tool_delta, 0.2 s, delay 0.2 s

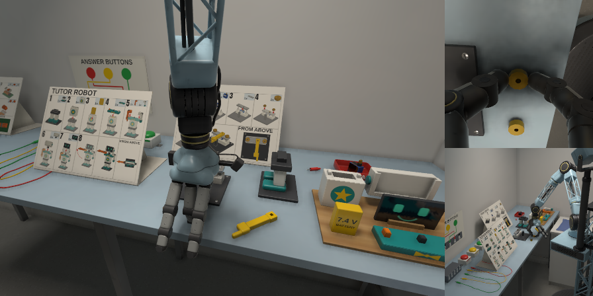R -55 345 399, 0 100 0, -24 0 -97, 22, tips 0 -24 176, 30 121 160, 0 21 179, -30 125 157. Base. Camera 369, 0 41 91, 100 0 0

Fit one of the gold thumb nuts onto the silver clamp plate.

R501501489499500500482t500510496i500493505m500484493r500490508
